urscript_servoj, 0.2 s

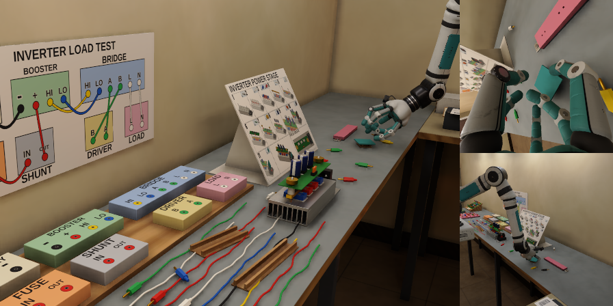R joints 46 52 115 92 50 53, 532 -205 59, 67 41 -61, -73 24 -64, 45, tips 0 -35 147, 45 -15 146, -6 -8 130, -28 39 147, -33 -10 146. Torso joints 745. Base. Camera 166 1635 523, 43 -85 -30, -89 -46 5
servoj([0.7957, 0.9057, 2.0073, 1.6137, 0.8805, 0.9178])
rq_move(182)
set_thumb([0.000, -0.035, 0.147])
set_index([0.045, -0.015, 0.146])
set_middle([-0.006, -0.008, 0.130])
set_ring([-0.028, 0.039, 0.147])
set_little([-0.033, -0.010, 0.146])
set_torso([0.745])
set_base([0.000, 0.000, 0.0000])

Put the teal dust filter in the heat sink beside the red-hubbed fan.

servoj([0.7966, 0.9393, 1.9880, 1.6241, 0.8816, 0.8991])
rq_move(183)
set_index([0.045, -0.014, 0.147])
set_middle([-0.005, -0.008, 0.130])
set_ring([-0.027, 0.038, 0.147])
set_base([0.000, 0.000, 0.0001])
